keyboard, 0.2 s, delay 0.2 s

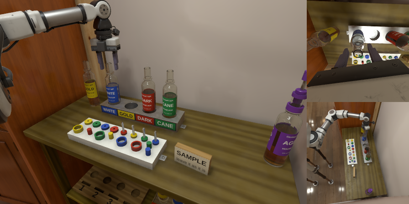R -204 233 759, 0 100 0, 98 0 -19, 56. Base. Camera 457, -2 48 88, 100 4 0

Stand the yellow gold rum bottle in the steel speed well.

> a4 r21 w1
